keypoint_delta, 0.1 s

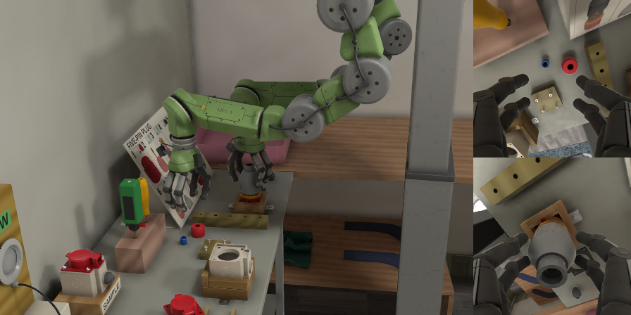R 11 704 1590, 1 100 1, -78 0 62, 63, tips 19 -39 147, 18 40 147, -18 39 146, -18 -40 146. L -153 672 1394, 0 100 0, 58 0 82, 62, tips 18 39 146, 18 -39 146, -18 -39 146, -18 39 146. Base. Camera 1582, -1 37 93, 100 4 0

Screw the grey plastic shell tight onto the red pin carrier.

R500500500491500507510500493t500508500i500492500m500492500r500508500 L500500500503500504498500496t500500500i500499500m500499500r500501500 B500500500
